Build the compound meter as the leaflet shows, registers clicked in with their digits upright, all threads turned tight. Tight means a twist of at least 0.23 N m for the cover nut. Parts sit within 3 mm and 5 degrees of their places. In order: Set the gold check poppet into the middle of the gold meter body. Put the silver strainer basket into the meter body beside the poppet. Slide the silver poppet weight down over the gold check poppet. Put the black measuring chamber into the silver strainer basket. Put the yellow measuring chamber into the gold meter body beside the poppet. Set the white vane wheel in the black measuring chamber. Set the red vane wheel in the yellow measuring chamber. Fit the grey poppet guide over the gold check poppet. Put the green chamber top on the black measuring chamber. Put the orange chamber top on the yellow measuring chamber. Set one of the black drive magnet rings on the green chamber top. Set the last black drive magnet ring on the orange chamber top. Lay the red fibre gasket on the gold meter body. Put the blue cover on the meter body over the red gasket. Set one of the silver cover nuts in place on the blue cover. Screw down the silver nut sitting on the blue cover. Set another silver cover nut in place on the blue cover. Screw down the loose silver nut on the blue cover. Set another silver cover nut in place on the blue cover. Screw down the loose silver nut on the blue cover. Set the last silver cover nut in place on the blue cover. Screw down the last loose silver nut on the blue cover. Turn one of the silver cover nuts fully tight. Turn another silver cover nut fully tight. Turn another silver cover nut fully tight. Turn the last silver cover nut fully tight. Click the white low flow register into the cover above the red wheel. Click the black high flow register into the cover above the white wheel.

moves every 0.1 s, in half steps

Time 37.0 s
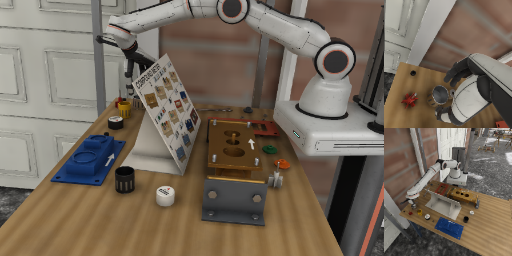C523 R447605592500600500546500589070t522521677i534612678m509612678r486557593l470555584e534515536

R508512510
R508514510
R506512508
R504516504
R504524500
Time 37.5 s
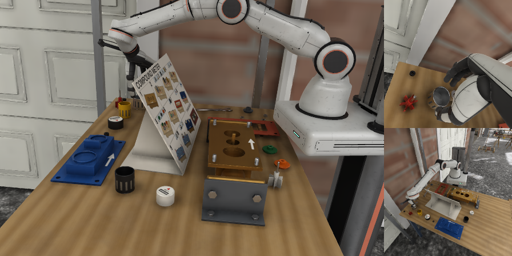C523 R448610594500600500546500589070t522521677i534612678m509612678r486557593l470555584e534516538

R502528498
R502526498
R502518498
R502512498
hold
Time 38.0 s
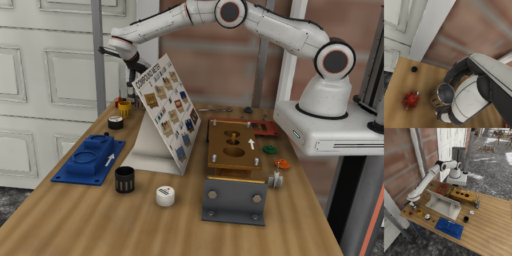C523 R448616594500600500546500589070t522521677i534612678m509612678r486557593l470555584e533519538

R502498500
hold
hold
Rt500503500i500497500m500497500
Rt500508500i500492500m500492500
Rt500512500i500488500m500488500
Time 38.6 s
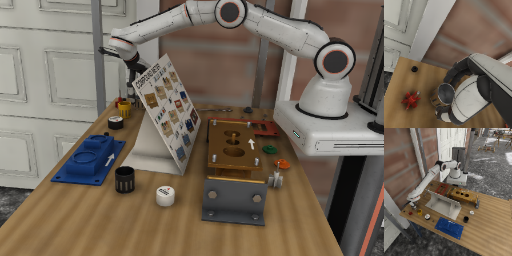C523 R448616594500600500546500589064t522524677i534609678m509609678r486557593l470555584e533519538

Rt500511500i500488500m500488500
Rt500505500i500494500m500501500
Rt500505499i499499500m500499499r500500499l500500499
Rt501513498i499497499m500496498r500500496l500500497
Rt501517496i499494498m500491497l501501496
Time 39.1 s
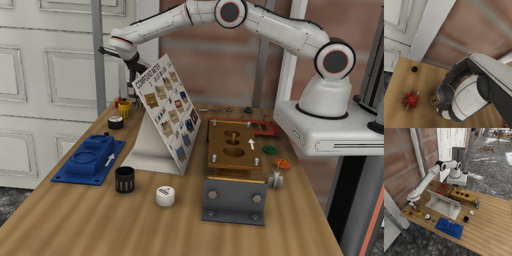C523 R448616594500600500546500589053t521529677i534603678m509604678r486557592l470555583e533519538

Ri499493498r500500496l501501496
Rt501518496i499490498m500489497r500500496l501501496
R502494500r500500496
R502472500m500490498r500501496l501501497
R502442498r500501496l500501497
